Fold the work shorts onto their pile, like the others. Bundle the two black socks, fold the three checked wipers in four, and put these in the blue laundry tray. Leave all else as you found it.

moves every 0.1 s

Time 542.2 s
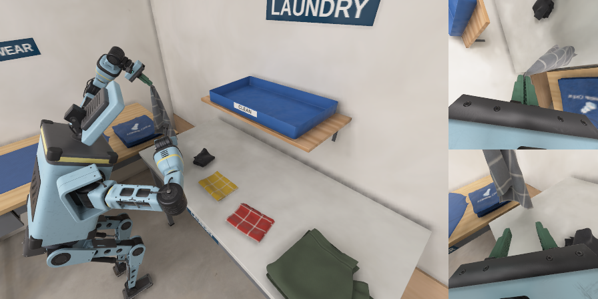C536 R416669507479547586597500524051e449654388 L393602559558578521421561492002e306610566

hold
hold
hold
hold
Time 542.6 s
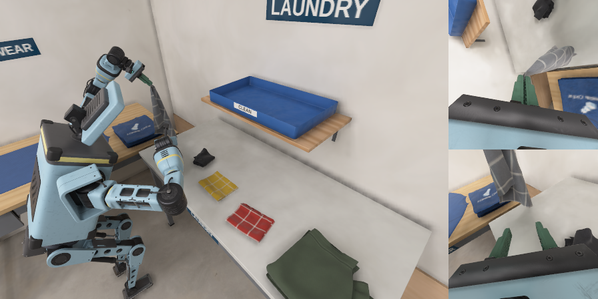C536 R416669507479547586597500524051e449654388 L393602559558578521421561492002e306610566

hold
hold
hold
hold
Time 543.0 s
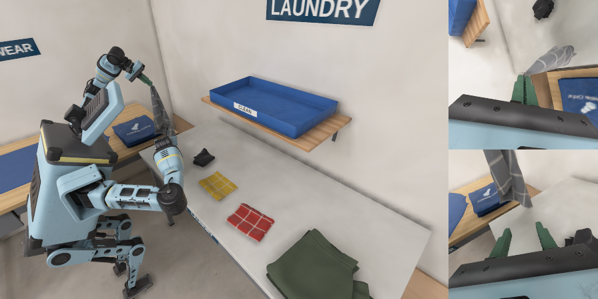C536 R416669507479547586597500524051e449654388 L393602559558578521421561492002e306610566

hold
hold
hold
hold
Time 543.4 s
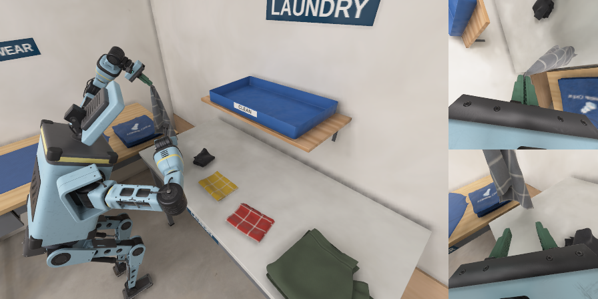C536 R416669507479547586597500524051e449654388 L393602559558578521421561492002e306610566

R496501503503500501500 L502497498501496500500
R491501505507500502497 L504493495501492500500
R489500504508500502500 L505491493500490500500
R489499504507501502500e500507502 L505491492500490500500
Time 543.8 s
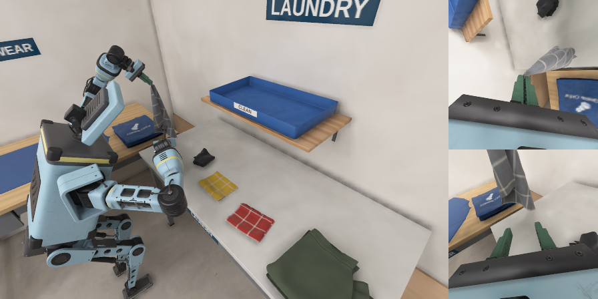C536 R413669509478540589597500524048e449657388 L395600557556578527422561485002e309607563

R489500505507501502500 L505491493500490500500
R489501505508500502500 L505491494500490500500
R489501505508500502500 L505491494500491500500
R489500504507501502500 L505491493501491500500
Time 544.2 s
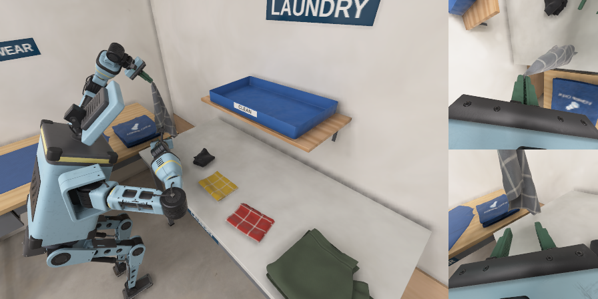C536 R408669511478529593597500523048e449663390 L397596554551579535425561473002e314602557

R490500504507501502500 L504492493500490500500
R490500505508500502497 L504492493500490500500
R489500505508500502500e496522507 L505491494500490500500
R489500504507501502500 L505491493500490500500
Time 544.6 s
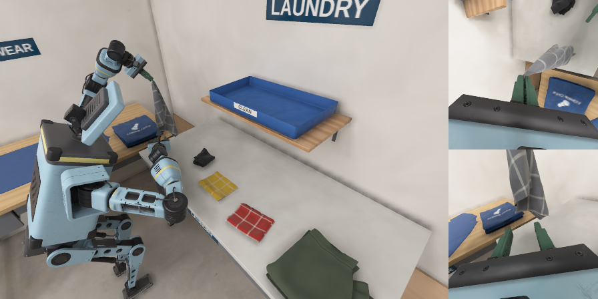C536 R404669513478519596597500522045e447673393 L398593551546579541429560464002e318597550

R489500504507501502500 L504491493501490500500
R490500504507501502500 L504492494501491500500
L503495496500494500500
hold
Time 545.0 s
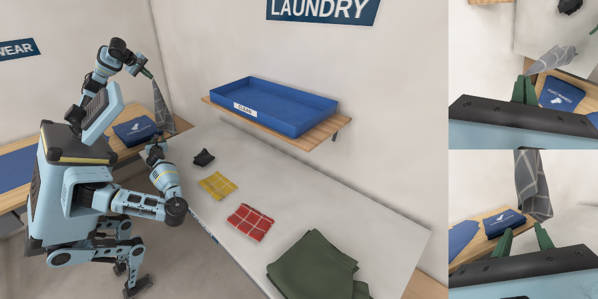C536 R399669515479509597598500521045e445682396 L400589548539579548435560454002e323594543

hold
hold
hold
hold
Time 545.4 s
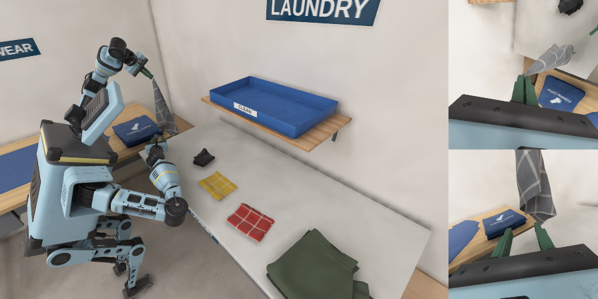C536 R399669515479509597598500521045e445682395 L400589548539579548435561454002e323594543

R500501500
hold
R500500500501500500500
hold
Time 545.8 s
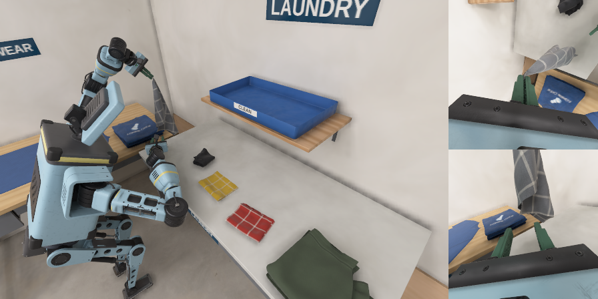C536 R399669515479508597598500521045e445683395 L400589548539579548435560454002e323594543

hold
hold
hold
hold
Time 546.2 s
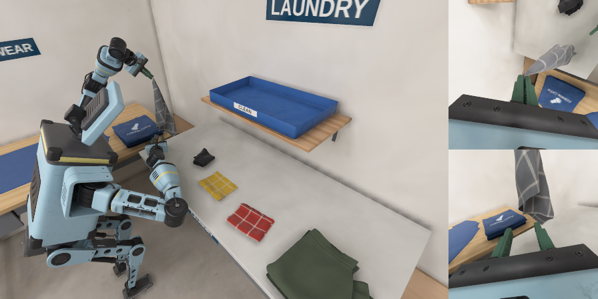C536 R399669515479508597598500521045e445683395 L400589548539579548435560454002e323594543

hold
hold
hold
hold
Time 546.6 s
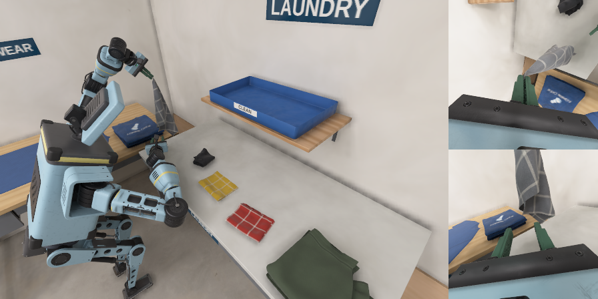C536 R399669515479508597598500521045e445683395 L400589548539579548435560454002e323594543

hold
hold
hold
hold
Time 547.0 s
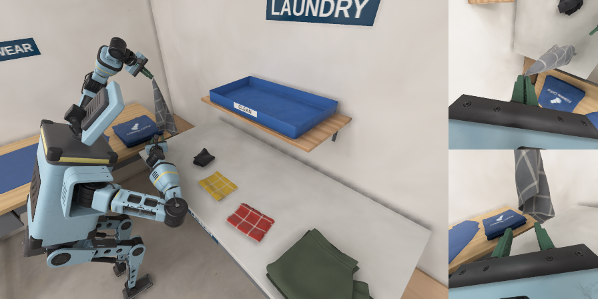C536 R399669515479508597598500521045e445683395 L400589548539579548435560454002e323594543

hold
hold
hold
hold
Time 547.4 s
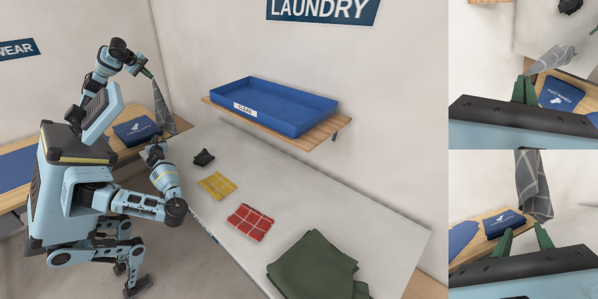C536 R399669515479508597598500521045e445683395 L400589548539579548435560454002e323594543

hold
hold
hold
hold
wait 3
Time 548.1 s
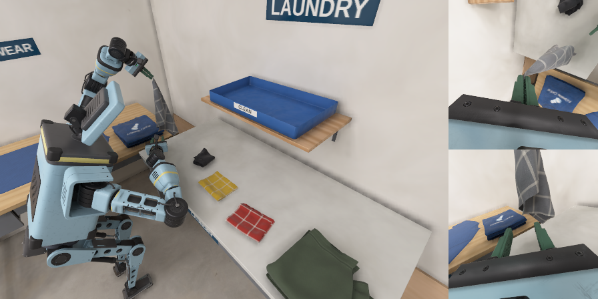C536 R399669515479508597598500521045e445683395 L400589548539579548435560454002e323594543

hold
hold
hold
hold
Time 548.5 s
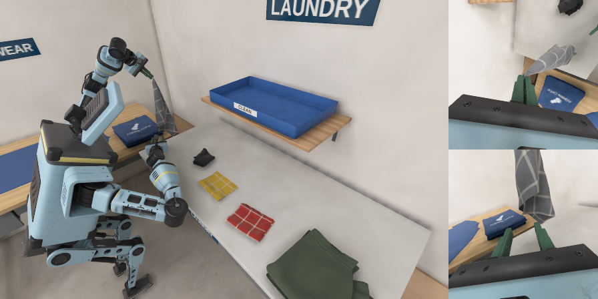C536 R399669515479508597598500521045e445683395 L400589548539579548435560454002e323594543

hold
R496498508501501501500e495513513
R492495517501502501497e491523525
R490495521502502500500e487525530
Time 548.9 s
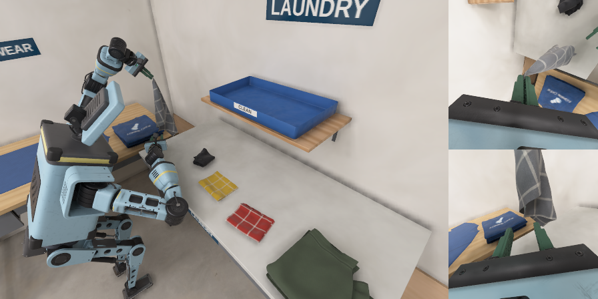C536 R397668520481507598598500519042e443688401 L400589548539579548435560454002e323594543

R492495521502502500497e486524529
R493497520502502501500e487519527
R493498520502502501497e488514525
R494498521e487512524
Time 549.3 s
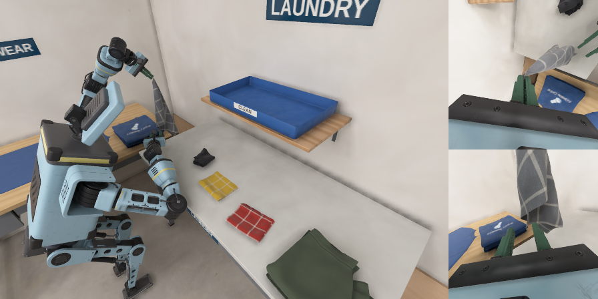C536 R394667529483504599599500517037e438696413 L400589548539579548435560454002e323594543

R495499521500501500497e486512523
R496500521e489507522
R497500520e493502519
R498500513e497499511
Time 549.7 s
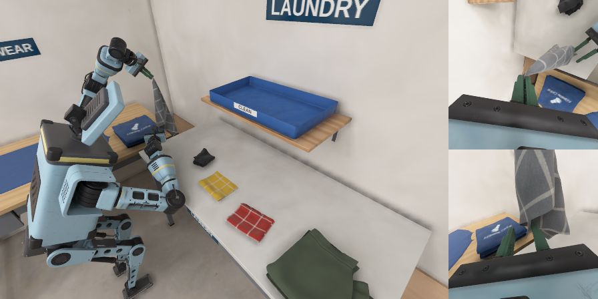C536 R393667538484504599599500516034e433699423 L400589548539579548435560454002e323594543

hold
hold
hold
hold
hold
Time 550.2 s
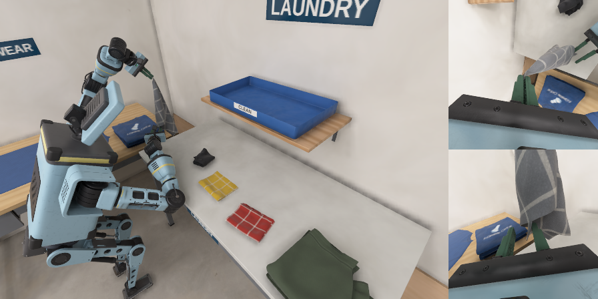C536 R393667538484504599599500516034e433699423 L400589548539579548435560454002e323594544

hold
hold
hold
R502500501500500500486
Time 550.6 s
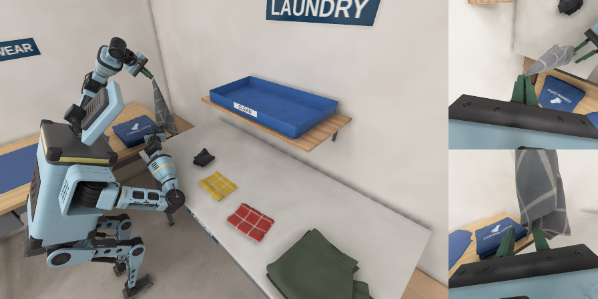C536 R393667538484504599599500516033e433699423 L400589548539579548435560454002e323594544

R504500501500500500475
R504500501
R503500500
R502500500
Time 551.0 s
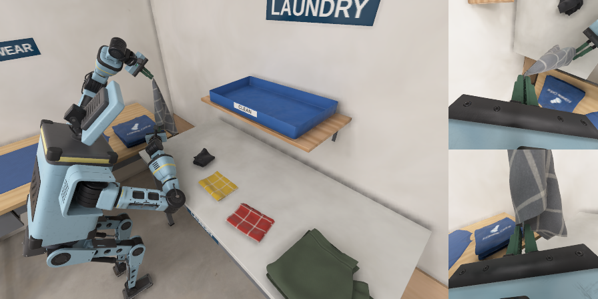C536 R395667539484504599599500516007e434698423 L400589548539579548435560454002e323594544

hold
hold
R500500500500500500495
hold
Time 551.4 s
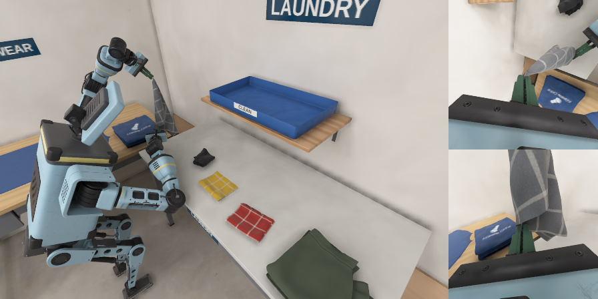C536 R395667539484504599599500516002e434698423 L400589548539579548435560454002e323594544

hold
hold
hold
hold
